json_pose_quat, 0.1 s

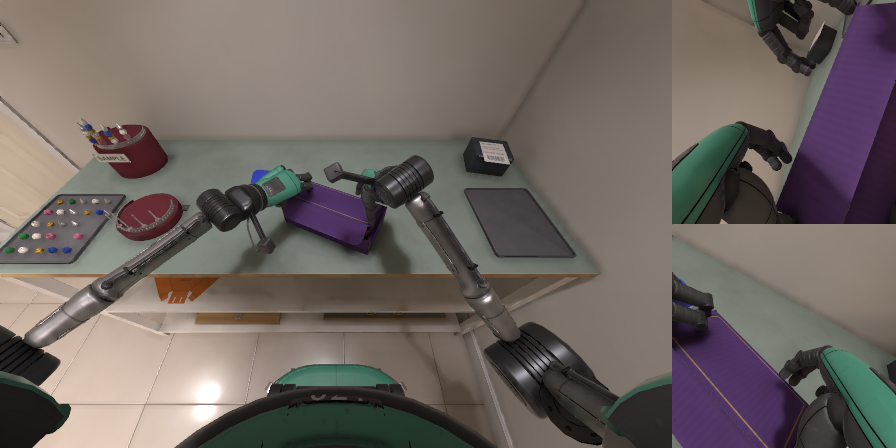R 494 -61 902, 8 17 -98, 99 -10 7, 71, tips -10 5 120, 24 91 126, 7 91 126, -10 40 66, -21 39 59. L 552 104 882, 61 -8 -78, -44 79 -43, 51, tips 10 -12 124, 23 -78 126, 6 -78 125, -10 -41 66, -22 -39 60. Base. Head 0 46. Camera 127 0 1303, 61 0 -79, 0 -100 0
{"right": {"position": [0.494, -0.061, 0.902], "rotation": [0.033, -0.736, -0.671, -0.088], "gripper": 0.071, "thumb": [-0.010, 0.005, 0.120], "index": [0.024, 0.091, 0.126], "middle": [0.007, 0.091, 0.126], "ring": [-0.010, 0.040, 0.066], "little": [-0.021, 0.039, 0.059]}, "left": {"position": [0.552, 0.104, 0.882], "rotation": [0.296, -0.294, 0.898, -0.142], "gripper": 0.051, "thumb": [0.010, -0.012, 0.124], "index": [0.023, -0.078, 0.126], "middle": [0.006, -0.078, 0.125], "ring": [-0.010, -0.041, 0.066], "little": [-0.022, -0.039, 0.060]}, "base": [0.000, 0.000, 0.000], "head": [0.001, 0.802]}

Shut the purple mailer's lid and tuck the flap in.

{"right": {"position": [0.496, -0.051, 0.902], "rotation": [0.038, -0.745, -0.657, -0.105], "gripper": 0.056, "thumb": [0.037, 0.025, 0.121], "index": [0.023, 0.091, 0.125]}, "left": {"position": [0.545, 0.089, 0.884], "rotation": [0.290, -0.307, 0.894, -0.150], "gripper": 0.035, "thumb": [0.038, -0.043, 0.117], "ring": [-0.010, -0.040, 0.066], "little": [-0.021, -0.039, 0.060]}, "head": [0.001, 0.801]}
